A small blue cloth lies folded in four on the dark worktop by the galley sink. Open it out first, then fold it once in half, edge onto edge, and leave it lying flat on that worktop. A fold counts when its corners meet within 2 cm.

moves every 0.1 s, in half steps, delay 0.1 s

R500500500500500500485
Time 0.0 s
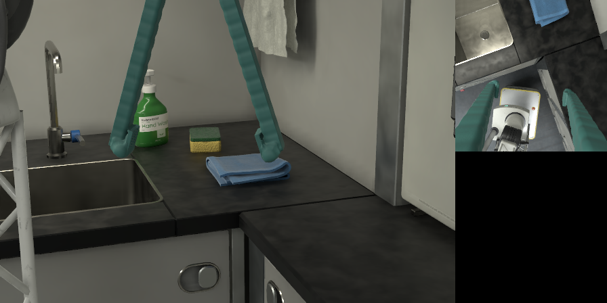C516 R485578516500600500599500484190e440507401

R503500505500502500500
R505500513502506499470
R510502528502512499500
R515502542504518498460
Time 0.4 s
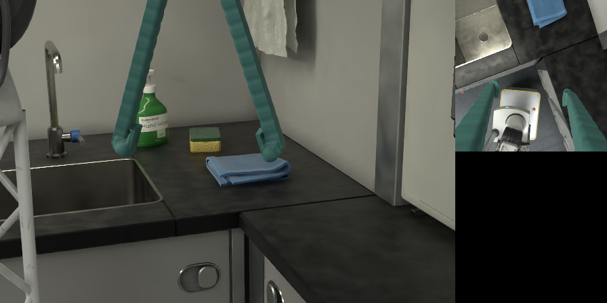C516 R486578518500600501598500481187e440507402

R523504556506522499461
R525504559506524499460
R526506563506526499463
R526504566506526499460
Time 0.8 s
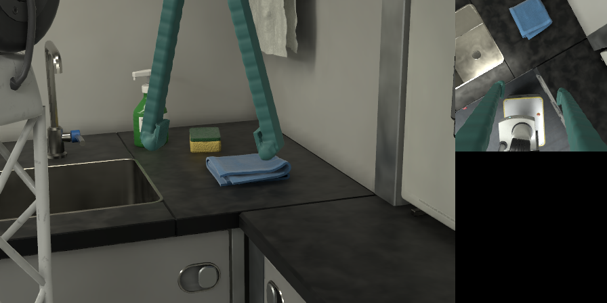C516 R491579530501600503593500464153e443507409

R525504564506526499466
R525508564507526501460
R524514562507526501500
R526520561505528502463
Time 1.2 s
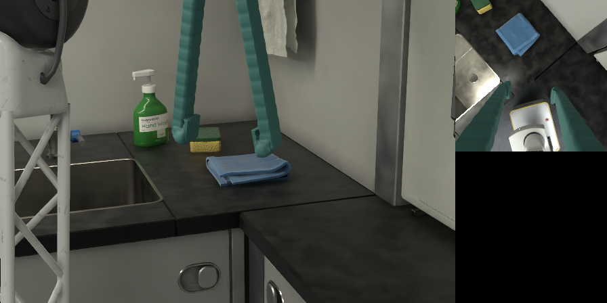C516 R497580544502600507584502446117e448508420

R523526560505528502500
R524530558506526503466
R523532556506526503500
R524534555505526504469
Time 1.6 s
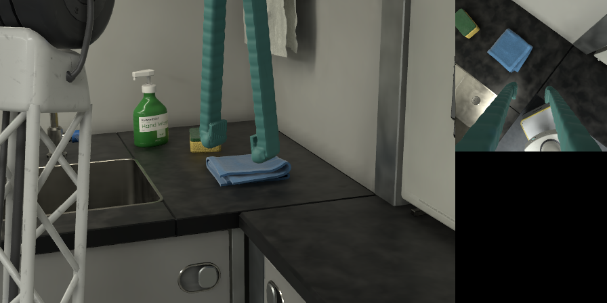C516 R502586557501600509572505430081e452509430

R521534557506526506500
R523532556506526506472
R524532558506526506500
R522532559506526508486
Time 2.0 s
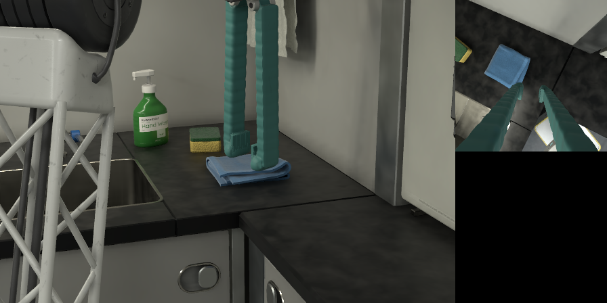C516 R507593569499599511556510418045e457511440

R520530555506524508500
R519526549504522507500
R514522540504518507500
R509514529505514504500
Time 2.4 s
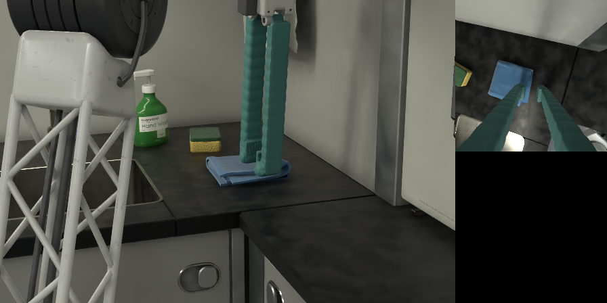C516 R511600580495599514540515410036e462514449

R506506515
R501502506503502501500
hold
hold
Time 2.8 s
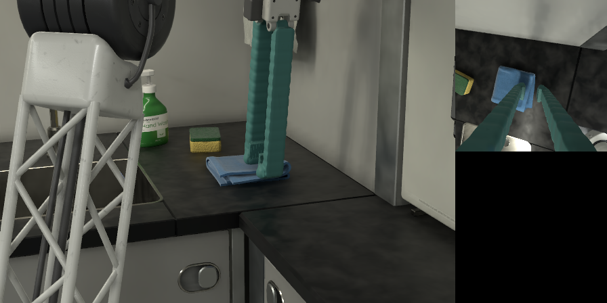C516 R512601583494599516535517408036e464515452

hold
R499502498
R498504496
R497506495
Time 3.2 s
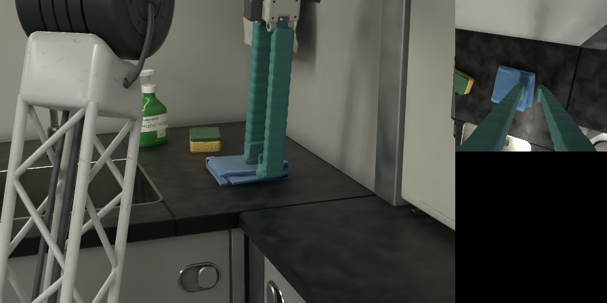C516 R512602583494598516535517408036e464515451

R497510495
R498512496
R500510500
R500510500
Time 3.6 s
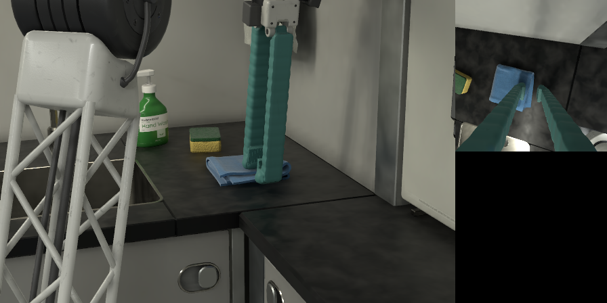C516 R512604582494598516535518408036e463515450

R500512500
R500512500
R500512500
R500512500
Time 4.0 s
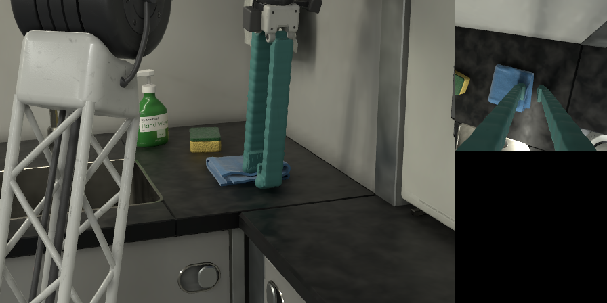C516 R512606582494598516535518408036e463515450

R500500500
hold
hold
hold
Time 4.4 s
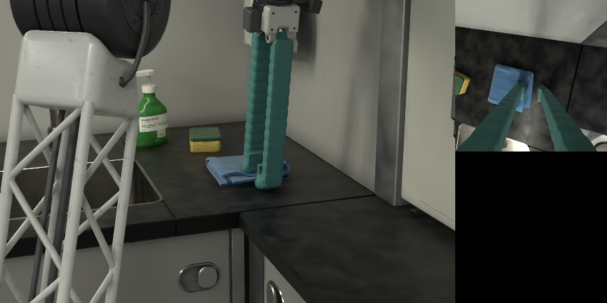C516 R512606582494598517535518408036e463514449

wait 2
R499502494
R497502486
R492500472497498499500
R489502463497496499500
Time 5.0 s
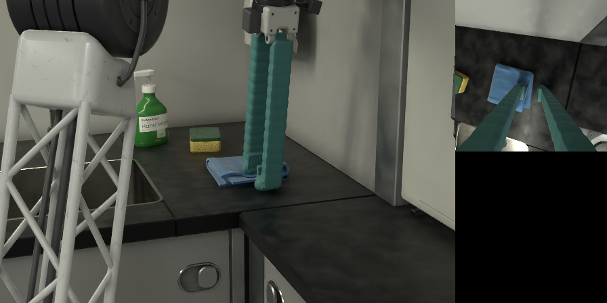C516 R511606580494598517536518408036e462514448

R487502450498494501500
R485502442500494500500
R484502440497494499500
R484500440497494499500
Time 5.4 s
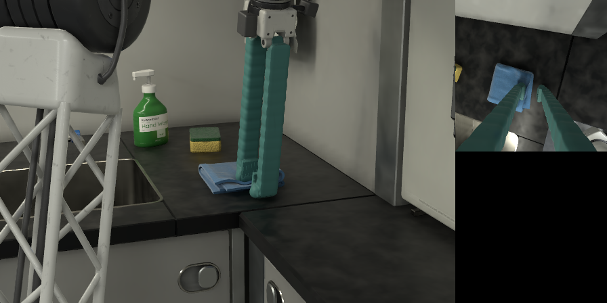C516 R508606569493598517539518410036e459511439

R488502443497494499500
R487500441497494499500
R486502448497494499500
R488502456
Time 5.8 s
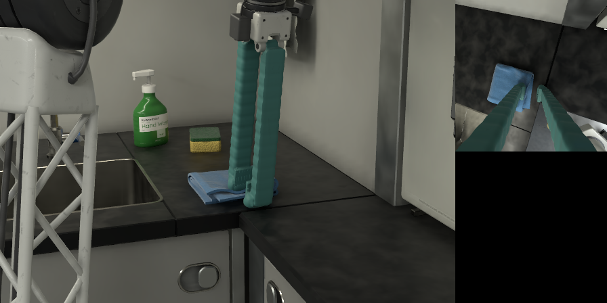C516 R505606557493598516543518411036e454509428

R490502469498496501500
R494502480496496502464
hold
R498502501497500499500
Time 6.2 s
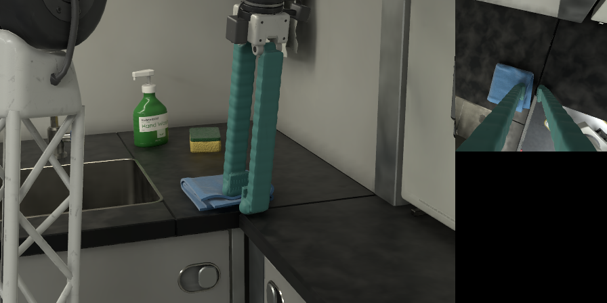C516 R503606551492598516545518413036e451508422

R496502509
R493502513
R492502515
R492502515
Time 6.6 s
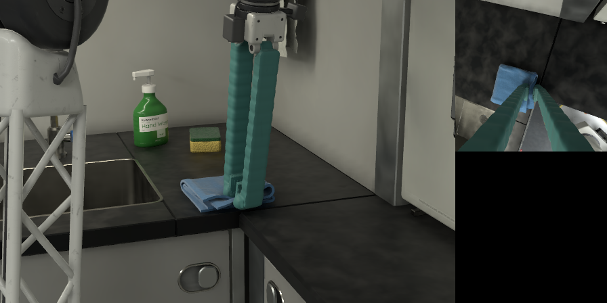C516 R502606553492599515545517412010e451508423

R495504512
hold
R501502502
hold
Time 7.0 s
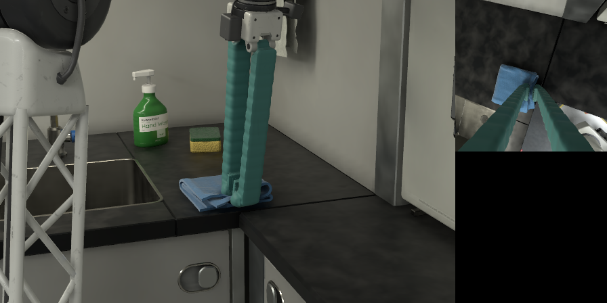C516 R501606555492599515545517412009e452508424

R501500502
R501498502
R499492503
R499486503
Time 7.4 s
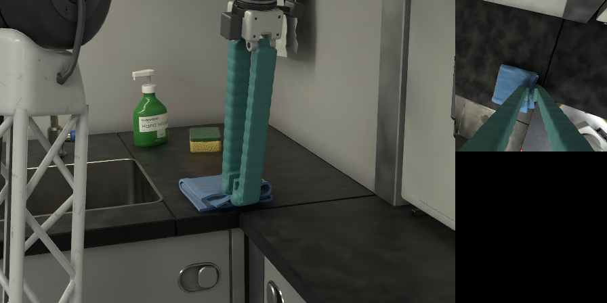C516 R501605555492599515545517412009e452508424

R499482503
R501482502
R501488502
hold
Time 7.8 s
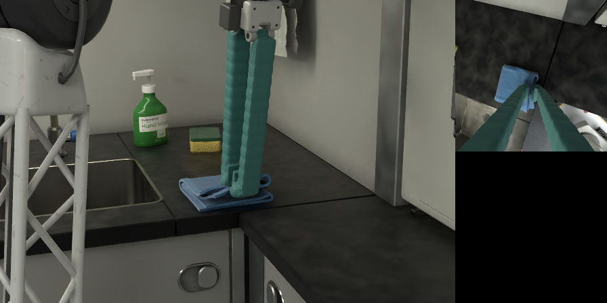C516 R501601555492599515545517412009e452508425

hold
hold
R498488505502500499500
R497474511503502496500
R492456520503502494500
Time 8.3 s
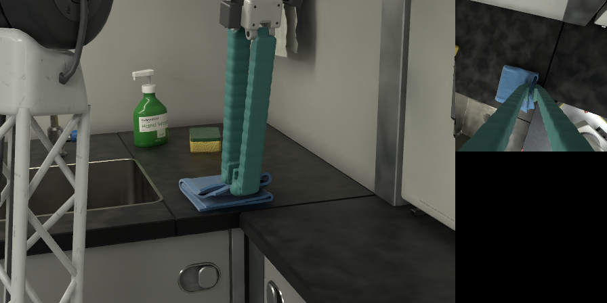C516 R501600556492599515545517412009e452508425

R486442530507502492500
R480434544510504493500
R478434557513506495500
R474446570514506497500
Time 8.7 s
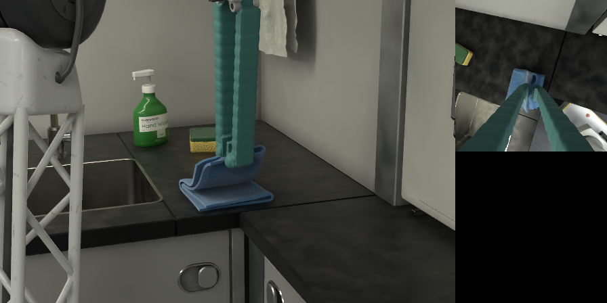C516 R499589562499598519544518412009e450508425

R472458576517506498500
R471474581521506500500
R468486585522506502500
R469504587517504502500
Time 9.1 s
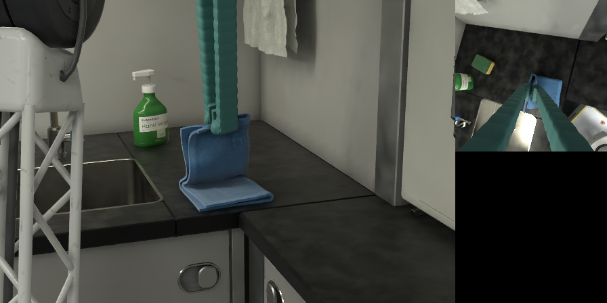C516 R493579578502596529540526412004e450509429

R468520585511504503500
R472534580502506504500
R474546575493506504500
R477554564486504503500
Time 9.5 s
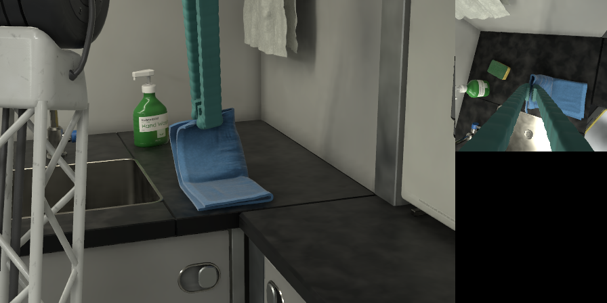C516 R486583596503594535536531412004e450511439

R481558553484502504500
R487556539487502505500
R492554527488502507500
R495544516489500506500
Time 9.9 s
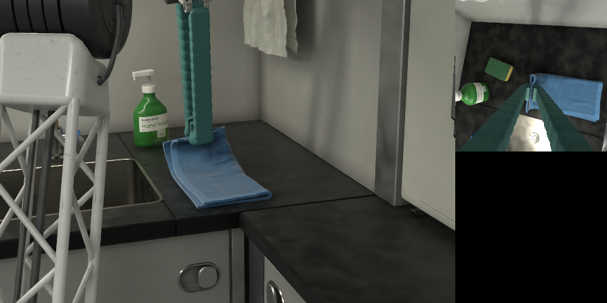C516 R482595608501597524533522408004e453517460

R498538510491500505500
R498526505493500504500
R499516503495500503510
R497506504
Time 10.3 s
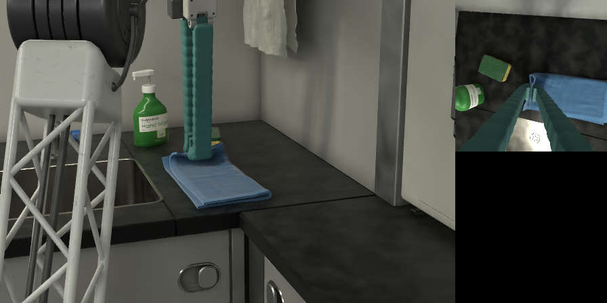C516 R482603611498599517533517407004e456521469

R497500504
R499498503
hold
hold
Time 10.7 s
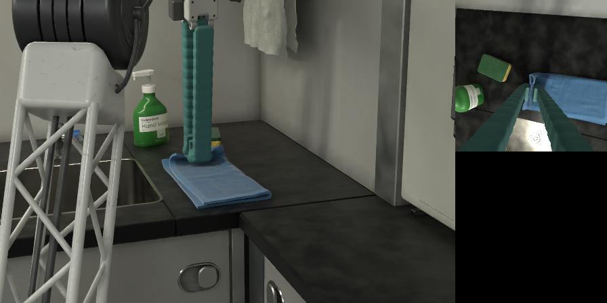C516 R482604612497599516532516407011e456522471

hold
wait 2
R497498504500500500514
R496498509500500500517
R494496514
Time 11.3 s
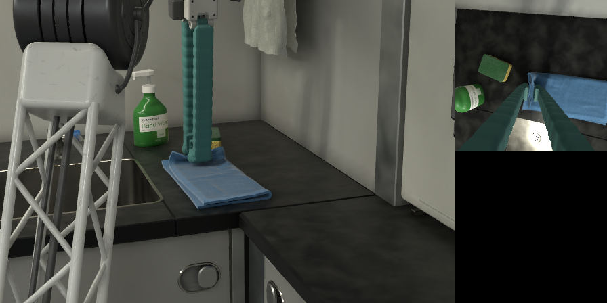C516 R481603612497599516532516407014e456522472

R494490519497498499518
R494482519497490499500
R495476512496484497500
R498470501496476497500
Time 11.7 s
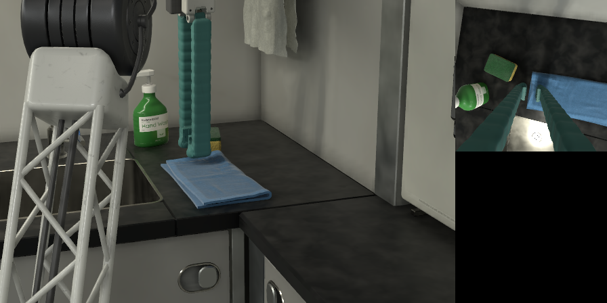C516 R480601616497599514537514408031e457524478

R498476496495470496500
R496486493495466496500
R491492491496464497500
R492500493498464496500
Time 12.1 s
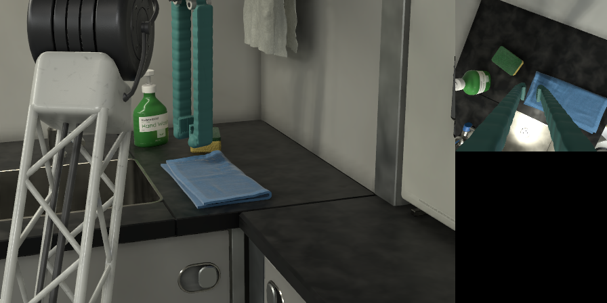C516 R479596615497599511557510419032e457527482

R492502493498464496503
R489500492498464496500
R490502494496466497500
R490502494496466497500
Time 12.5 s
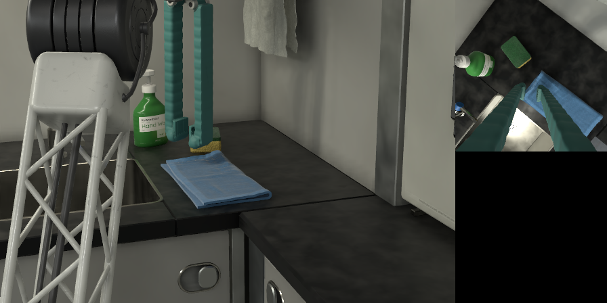C516 R477596613497600509577508437035e456527483

R490504494497464499500
R489502492499464498500
R490502494498464496500
R490502494498464496500
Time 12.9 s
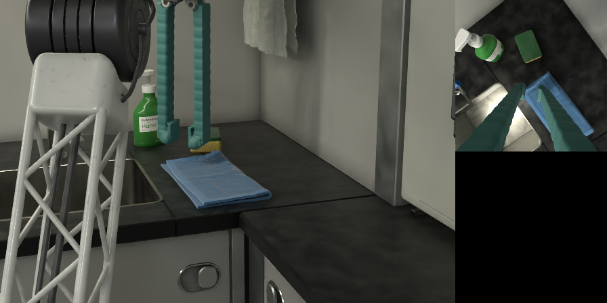C516 R475597612497600506591505460035e456527484

R493504495496466497503
R492502493497466499500
R488504495499464498500
R489500492498464496500
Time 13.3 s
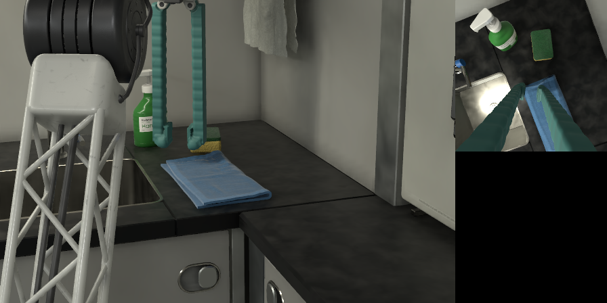C516 R473598611497600504599503485037e455528485

R489500492498464496500
R490504494496464497500
R491502491498466496500
R491504496499468498500
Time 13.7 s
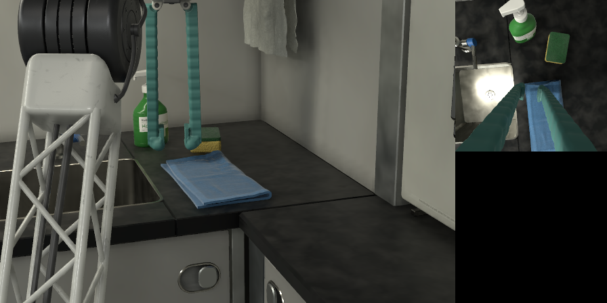C516 R470598610499600502599501513038e453528485

R493498495499472498503
R495502498497480499503
R496500497499486498503
R499500498500492500500
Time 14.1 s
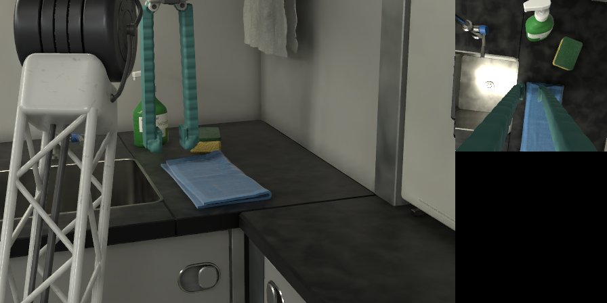C516 R469598609500600501595500531041e452528485

hold
hold
hold
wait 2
R502512499500502500500
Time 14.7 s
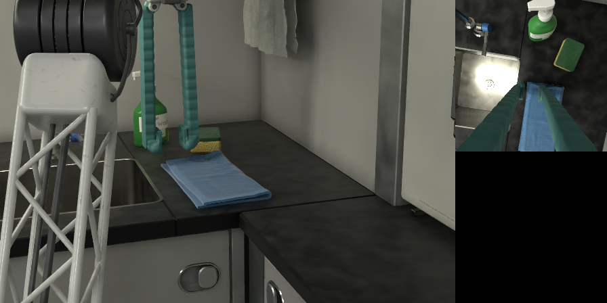C516 R469598609500600501594500533041e452528485

R504522500
R504530500497502499500
R504532500
R503526501
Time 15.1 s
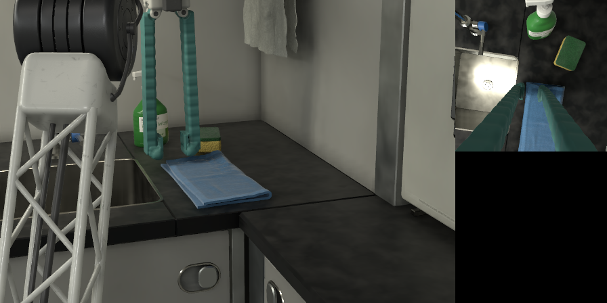C516 R470602608500600500595500532041e452527485

R504514498500502500460
R502506499
R504502500
R508500503
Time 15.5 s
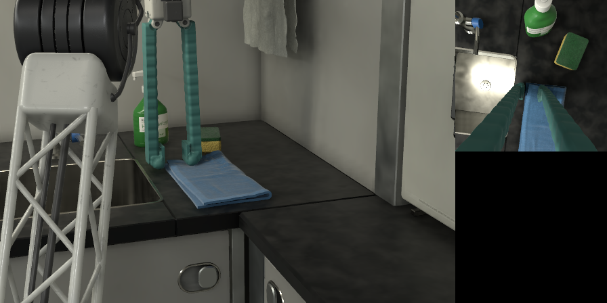C516 R470606609500600500595500531041e452527484

R514502504
R514502504
R514500504
R511500503
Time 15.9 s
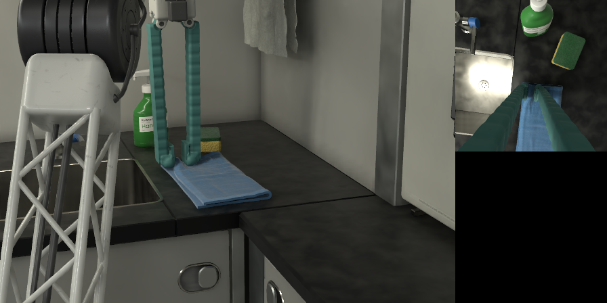C516 R472606609500600500595500531013e453528485

R505500502
R503496501
R500494500
R500494500
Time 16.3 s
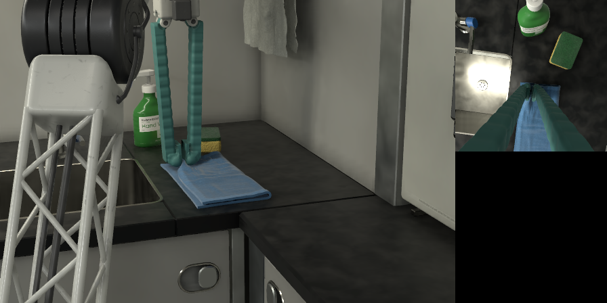C516 R474606610500600500595500531003e454529486

R500492500
R500490500
R500486500
R502484499
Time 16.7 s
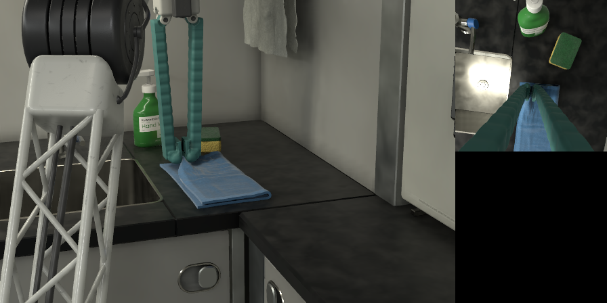C516 R474604610500600500595500531003e454529487

R502486499
R500492500
R501496502
hold
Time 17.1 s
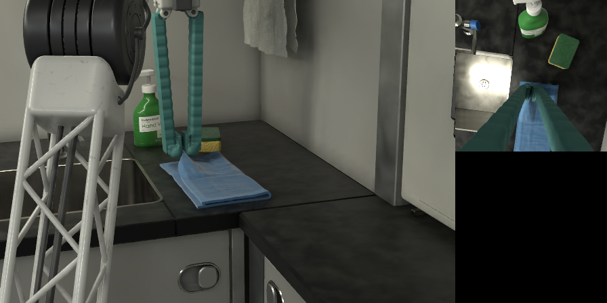C516 R474601610500600500595500531003e454529487

R500500500
R500498500502500499500
R503490501504500495500
R507480501507500492500
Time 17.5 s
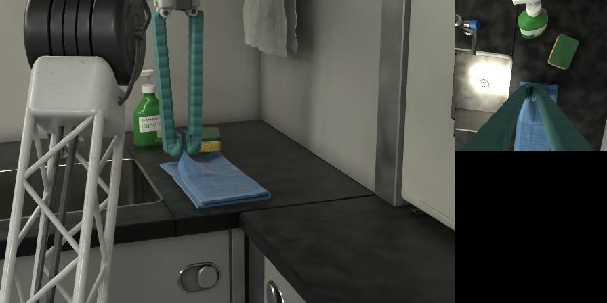C516 R474601610501600500595499531003e454529487

R515466503510500485500
R524452508517498480500
R533446512520498474500
R544446515522500473500
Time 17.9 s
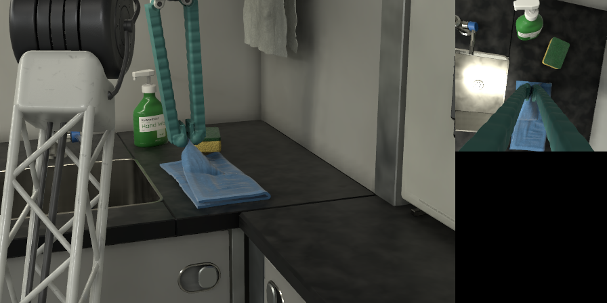C516 R477594611510599507594488531003e451525481

R559454521520500474500
R569464523517500477500
R575480526509500484500
R581494529503500489500
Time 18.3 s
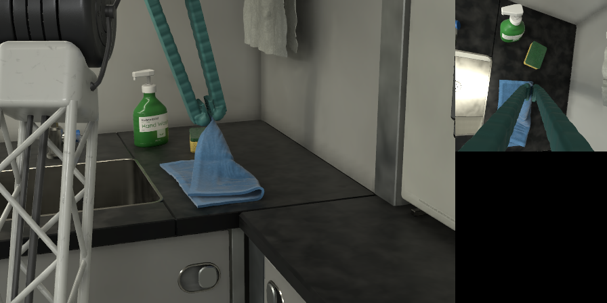C516 R489585615527594520591468528003e448521471

R582516531497500495500
R578528529495500498500
R570544526493500499500
R559552521493500499500
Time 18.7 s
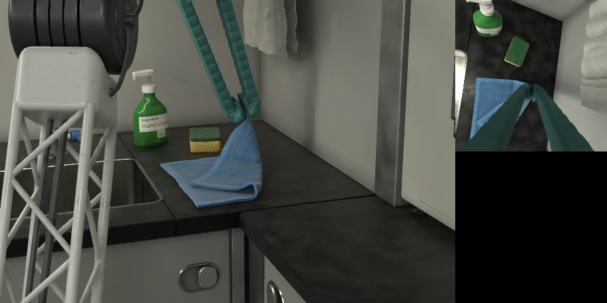C516 R507587621530594519589466529003e454525479

R542554516493502499500
R529552512494502501500
R520546508493500504500
R514538504492500506500
